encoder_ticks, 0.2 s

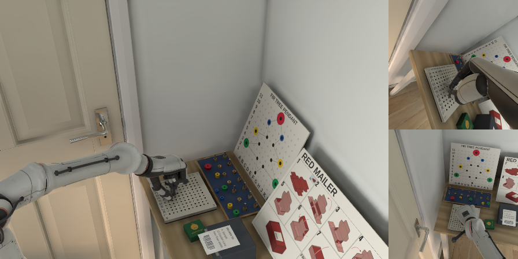R joints 3 -10 123 -24 30 -4, 584 -48 51, 8 -22 -97, 100 4 7, 0, tips 22 55 176, 24 77 178, 9 63 92, -15 60 81, -31 58 74. Torso joints 278. Base. Camera -246 -789 1169, 63 48 -61, 60 -80 -2
2078,1935,3445,1770,2384,2005,0,22,55,176,24,77,178,9,63,92,-15,60,81,-31,58,74,278,0,0,2048

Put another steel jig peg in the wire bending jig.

2086,1944,3441,1798,2382,1978,0,22,60,175,24,73,176,9,63,92,-15,59,81,-30,58,74,278,0,0,2048
